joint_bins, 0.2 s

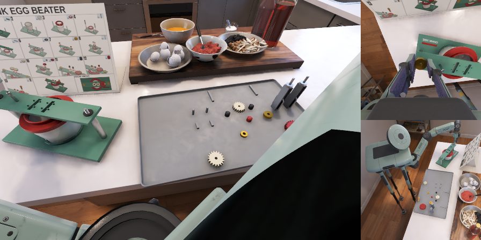R joints -45 118 83 59 68 110 -159, 799 114 180, 0 1 -100, -66 -75 0, 27. Torso joints 613. Base. Head -40 50. Camera 215 -49 423, 49 -41 -77, -64 -76 0

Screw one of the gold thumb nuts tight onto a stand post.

122 127 126 135 127 127 127 1 128 128 128 128 128 128
